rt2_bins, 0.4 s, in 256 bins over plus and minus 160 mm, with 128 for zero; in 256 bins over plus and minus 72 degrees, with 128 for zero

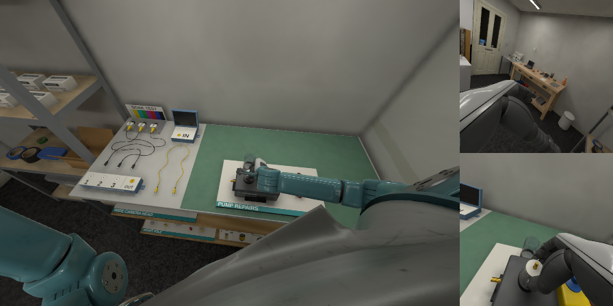R 408 -287 939, 30 23 -93, 62 -78 0, 29, tips 15 23 124, 21 66 125, 4 68 125. L 409 409 1358, 79 38 -48, 43 -90 0, 96, tips 15 12 123, 21 -106 124, 4 -106 125. Base. Head -26 51. Camera 87 -33 1573, 57 -28 -78, -44 -90 0

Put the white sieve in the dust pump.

0 128 128 121 128 128 128 217 128 128 128 128 128 128 128 128 128 128 128 128 128 128 128 0 128 128 128 128 128 128 128 128 128 128 128 128 128 128
